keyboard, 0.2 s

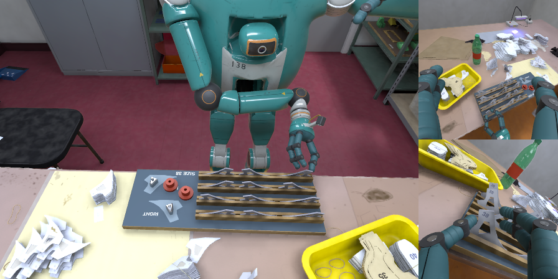R 275 629 464, -5 28 -96, -82 -56 -12, 33, tips 0 -26 146, 12 25 147, -12 25 147. L 340 220 461, -45 50 -74, -87 -7 48, 126, tips 0 75 145, 12 -74 147, -12 -74 147. Base. Camera 716, -1 74 67, 100 1 0

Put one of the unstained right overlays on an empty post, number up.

R> f4 s2
